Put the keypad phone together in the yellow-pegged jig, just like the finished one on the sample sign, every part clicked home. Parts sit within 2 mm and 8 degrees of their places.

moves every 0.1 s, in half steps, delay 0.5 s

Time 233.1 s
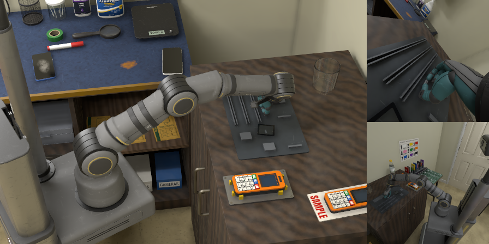C544 R556821593503600500479500598004t514527590i515551592m505537562e492757540

R500484498i499502501
R500470496
R503450480t500501500
R503440454500502502500
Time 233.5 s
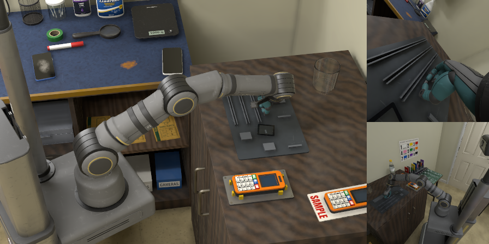C544 R556821593503600500479500598002t515528590i516548591m505537561e492757540

R507446421
R507466395500504502500
R508484381
R507494375500504502500
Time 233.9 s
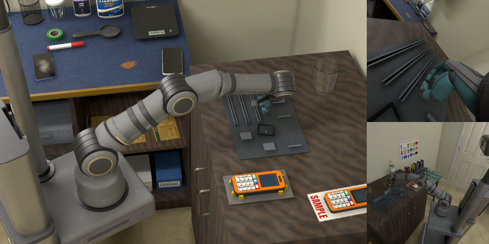C544 R556818593503600500479500598002t515528591i515550592m505537562e491756540

R507498375
R507500375498504502500
R507500375
R507500375498504502500
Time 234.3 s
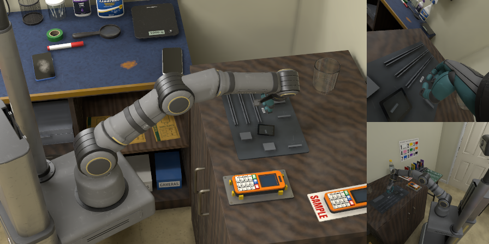C544 R557809581502600500480500598001t515529590i515550592m505537562e489751534

R509500375
R509502377500504502500
R508506381
R506510389500502502500
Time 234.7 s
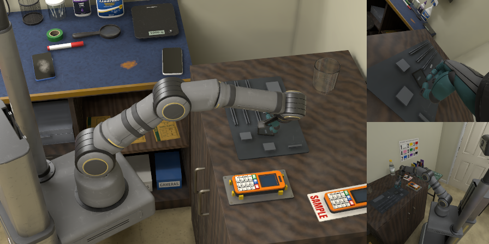C544 R558809558502600501483500598001t515529590i515550592m505537562e488748525

R504520419498502502500
R505526452
R503522480
hold
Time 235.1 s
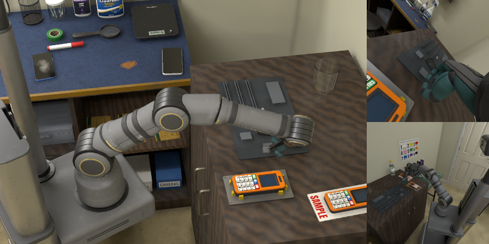C544 R560809535501600500485500599001t515529590i515550592m505537562e490749517

hold
hold
hold
hold
